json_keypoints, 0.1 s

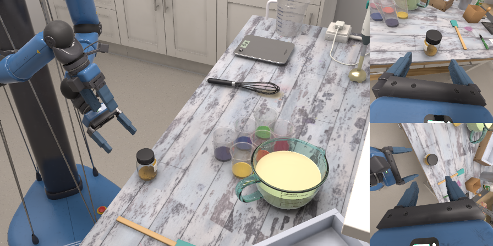R 477 211 259, 29 31 -90, 77 49 41, 68. L 441 245 91, 75 44 -50, 51 -86 0, 94. Camera 1477 126 1020, -72 23 -65, 33 94 -4
{"right": {"points": [442.5, 173.8, 367.2, 443.0, 189.8, 240.3, 511.2, 232.8, 276.9]}, "left": {"points": [351.2, 191.8, 150.9, 469.8, 196.0, 91.3, 411.5, 293.9, 91.0]}}

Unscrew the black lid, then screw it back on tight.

{"done": true}
